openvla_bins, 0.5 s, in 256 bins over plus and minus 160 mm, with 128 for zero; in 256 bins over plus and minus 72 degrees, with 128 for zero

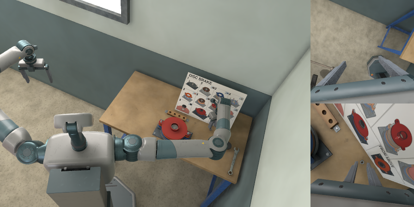R 400 157 1666, -9 60 79, 92 -25 29, 34. L -725 -144 1497, -8 60 80, 99 -2 12, 128. Base. Camera 1442, 8 -59 -80

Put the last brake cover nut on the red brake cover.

127 139 143 128 128 128 67 128 128 128 128 128 128 255 128 128 128
